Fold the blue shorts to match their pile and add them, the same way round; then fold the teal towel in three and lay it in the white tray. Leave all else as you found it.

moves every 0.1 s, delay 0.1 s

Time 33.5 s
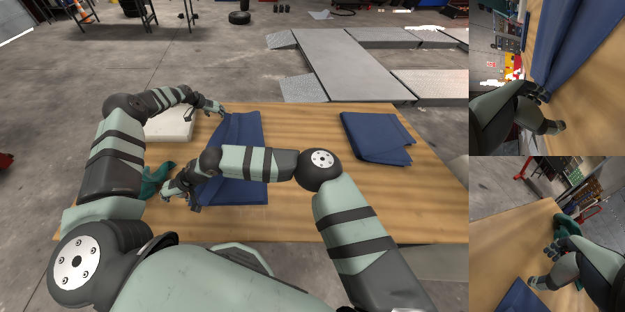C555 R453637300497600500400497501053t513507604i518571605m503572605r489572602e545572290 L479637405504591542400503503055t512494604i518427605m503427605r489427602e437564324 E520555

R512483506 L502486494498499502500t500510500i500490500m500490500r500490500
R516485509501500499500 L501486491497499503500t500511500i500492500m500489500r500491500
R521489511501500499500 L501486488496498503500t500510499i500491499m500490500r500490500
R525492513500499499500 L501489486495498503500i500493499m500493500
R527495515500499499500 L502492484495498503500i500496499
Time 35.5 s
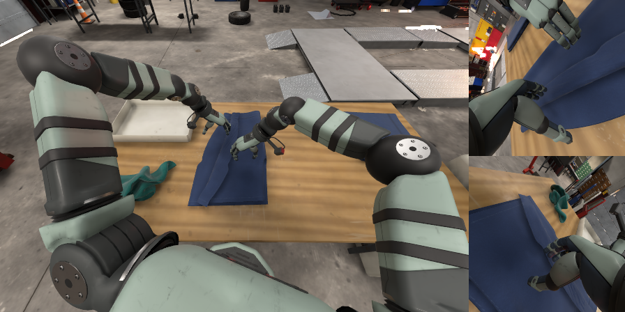C555 R515627339505600500400505497053t513507604i518571605m503572605r489572602e572559286 L484627364482598503403483483081t512510603i518411604m503410605r489410602e434533312 E520555

R523511520500497499500 L509508482496496502500
R519513516500497499500 L508509486497497502500
R515511513500498499500 L507507489497497501500
R511507509501498499500 L505504491
R506504504 L503503494499499500500
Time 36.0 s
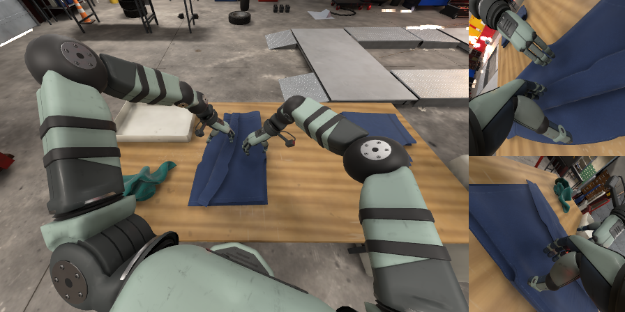C555 R525633348507600501401507492053t513507604i518571605m503572605r489572602e564563289 L487631357480598496404480479081t512510603i518411604m503410605r489410602e437534313 E520555

R503502500 L502501496
hold
hold
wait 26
R501500497500501500500 L500499497500502500500
R501501496 L500499495500505500500
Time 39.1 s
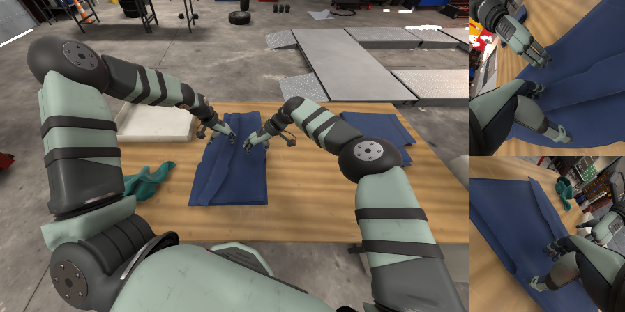C555 R525634348507600501401507492053t513507604i518571605m503572605r489572602e564564289 L488631356480598496404480479081t512510603i518411604m503410605r489410602e437534313 E520555

R501502496500502500500 L500500493500507500500
R502504496500503500500 L500501492500509500500
R501504495500503500500 L500501491500511500500
R501504495500503500500 L500502491500511501500
R502505495500504500500 L499503491500511501500
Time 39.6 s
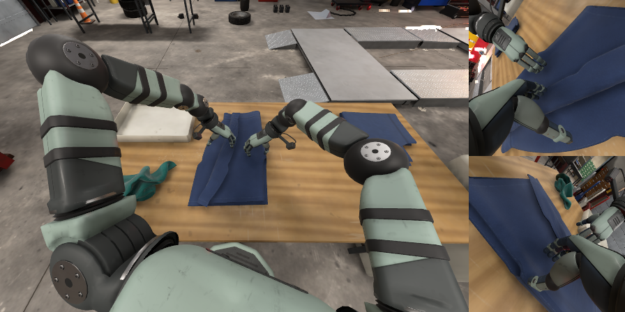C555 R525636347507600500400507496053t513507604i518571605m503572605r489572602e568564288 L487632353480598499402479495081t512510603i518411604m503410605r489410602e437533313 E520555

R502505495500504500500 L499504491500511500500
R501504495500503500500 L499505492500510500500
R501504495500503501500 L499507492500510500500
R501504496 L500507493500508500500
R501502497500502500500 L500506496500506500500
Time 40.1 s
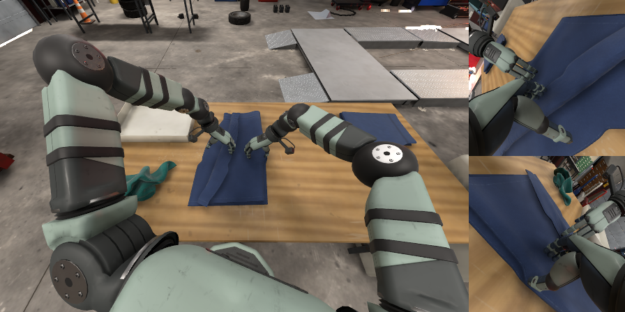C555 R526639345507600500400507503053t512507604i518571605m503572605r489572602e572566287 L487635349479598503403479514081t512510603i518411604m503410605r489410602e439534314 E520555

R501501497m500499500 L500504498
L500501498
hold
hold
hold
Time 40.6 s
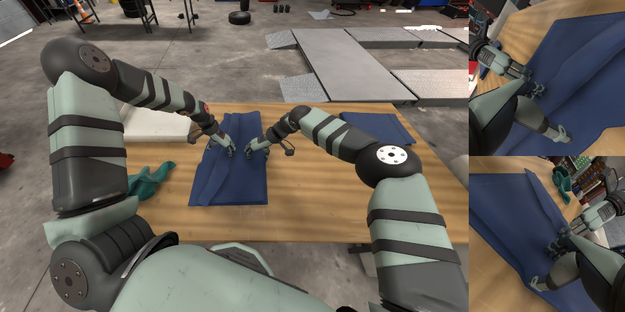C555 R526639345506600500400506504052t512507605i517571605m503572605r489572602e573566287 L486637349480598503404479517081t512510603i518411604m503410605r489410602e439535315 E520555

Rt500501501 Lm501500500
L501500499
Rm500499501 L501500500
hold
Rt501502499i500498500m500499500r500497500
Rt501507499i500494500m500497499r500494500
Rt501513498i500491499m500495499
Ri500492500m500494500r500494500
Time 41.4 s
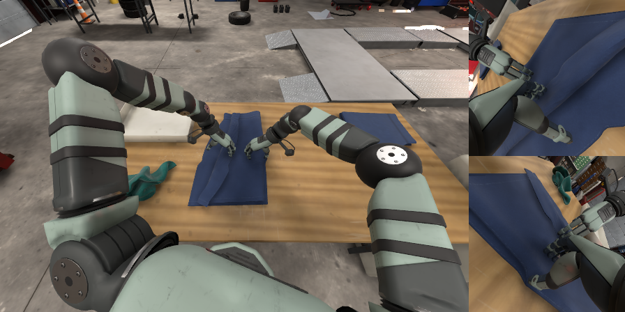C555 R526639345506600500400506504046t513511604i517569605m503571605r489568602e573566287 L487637349480598503404480517081t512510603i518411604m504410605r489410602e440535315 E520555

Rt500506500i500494500r500494500
Rt500501500m500495500r500494500
Ri500497500m500495500r500494500
Rt500499500
Rt500499500
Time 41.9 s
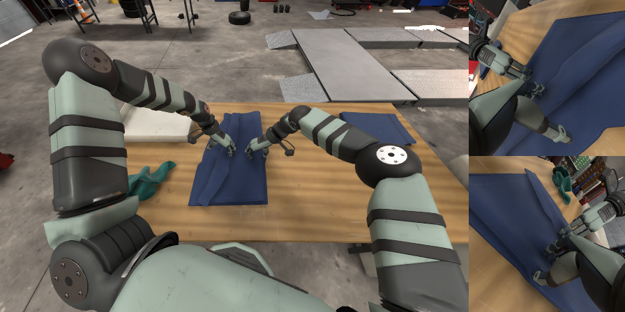C555 R526639345507600499400507504033t513518604i517561605m503564605r490558603e573566287 L487637349480598503404480517081t512510603i518411604m504410605r489410602e440535315 E520555

Rm500498500r500498500 Lm500501500
Rt500499500
hold
hold
Rt500499500 Lm499501501
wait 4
Rt500499501
Lm500501500
hold
hold
Rt500501500
Rr500499500
Rm500498500 L500501499
L499501499
L497501499
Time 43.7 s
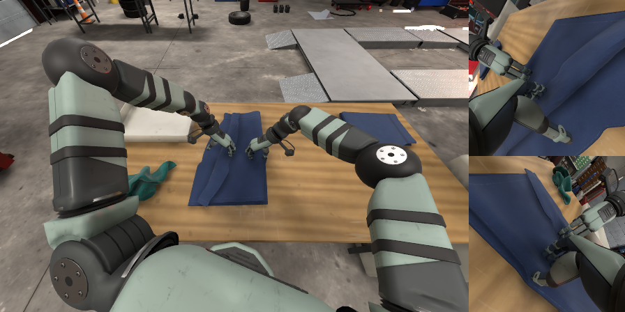C555 R526639345507600499400507504034t513515605i517561605m503563605r490556602e573566287 L486637349480598503404480518081t512510603i518411604m503410605r489410602e439535315 E520555

L496500500
L496500500m501502500
L495500500
L495500500
L494500499
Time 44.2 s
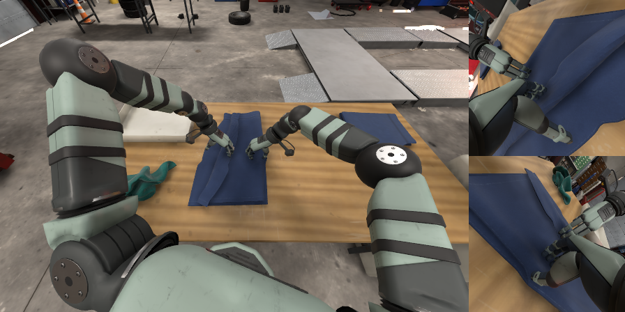C555 R526639345507600499400507504034t513515605i517561605m503562605r490556602e573566287 L484637349480598503404480518081t512510603i518411604m504410605r489410602e438535315 E520555

L493500500m500502501
L493500500
L493500500
L492500500
L491500500
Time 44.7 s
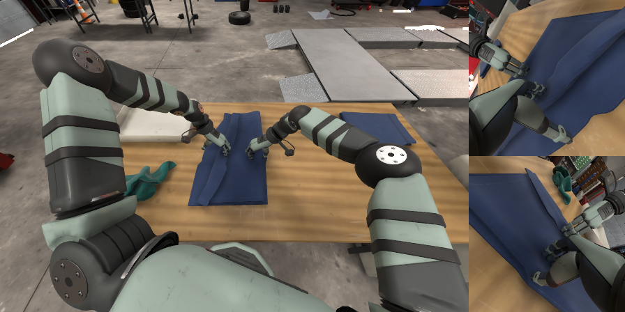C555 R526639345507600499400507504034t513515605i517561605m503562605r490556602e573566287 L480637350480598503404480518081t512510603i518411604m504409605r489410602e436535314 E520555

L490500501m499503501
L489500501
L490500500m499504501
hold
L499501499
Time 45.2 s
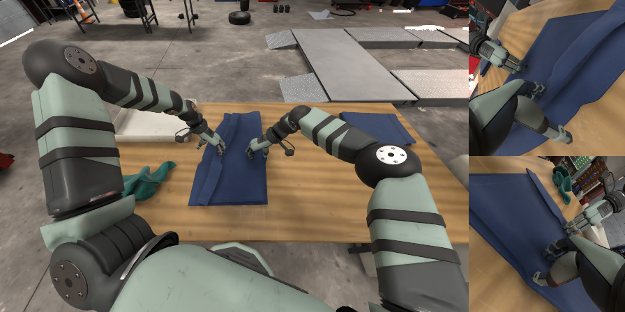C555 R526639345507600499400507504034t513515605i517561605m503562605r490556602e573566287 L476637351480598503404480517081t512510603i518411604m503409605r489410602e434535313 E520555

hold
Lm501504500
hold
hold
L500500499
Lm500503501
hold
hold
hold
Lm500503501
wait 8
Lm500502501
hold
hold
hold
hold
Lm500502500
L499500499
L496500500
L494500500
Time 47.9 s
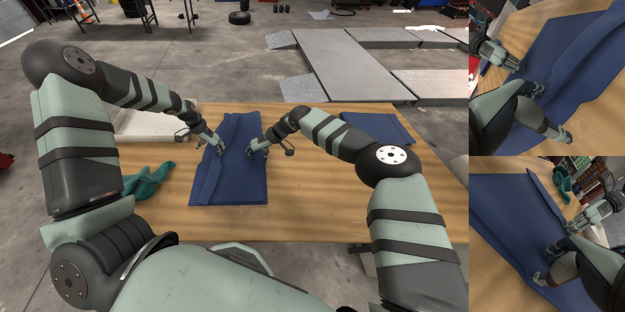C555 R526639345507600499400507504034t513515605i517561605m503562605r490556602e572566287 L475637351480598503404480518081t512510603i518411604m503410605r489410602e433535313 E520555

L493500500
L492501500
L492501500
L492500501
L492500501m500504501
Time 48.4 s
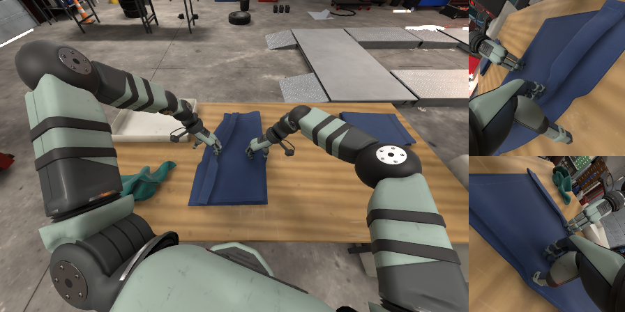C555 R526639345507600499400507504034t513515605i517561605m503562605r490556602e572566287 L471637351480598503404480518081t512510603i518411604m503410605r489410602e431535313 E520555

L492501500r501500500
L492501500
L492500500
L491501500
L491501500i500501500
